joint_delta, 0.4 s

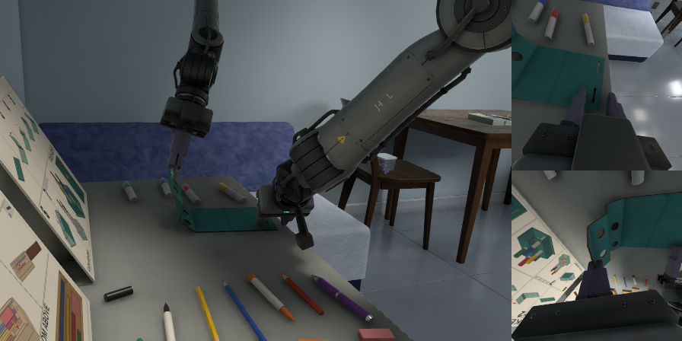R joints -19 55 -60 110 10 -23 -9, 180 -175 123, 38 41 -83, -92 27 -29, 2. L joints -11 17 -61 68 -31 -7 -30, 13 -66 23, -21 -74 -64, -96 28 -1, 40. Torso joints 661. Base. Camera 483 683 362, -48 -84 -26, -88 48 6

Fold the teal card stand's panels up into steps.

R500499499499502501498498 L509486496460502521489500 B500500500
